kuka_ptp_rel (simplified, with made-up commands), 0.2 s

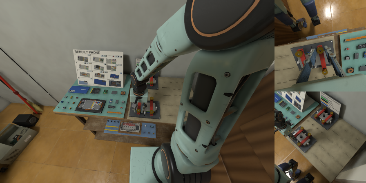R joints -4 13 20 135 -7 33 31, 333 126 72, 0 1 -100, 3 100 1, 35. Torso joints 370. Base. Head 0 49. Camera -2 135 639, 66 0 -75, 0 -100 0

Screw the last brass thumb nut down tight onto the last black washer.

PTP_REL {A1 4.03, A2 0.43, A3 4.32, A4 -0.11, A5 -1.86, A6 0.33, A7 -23.65}
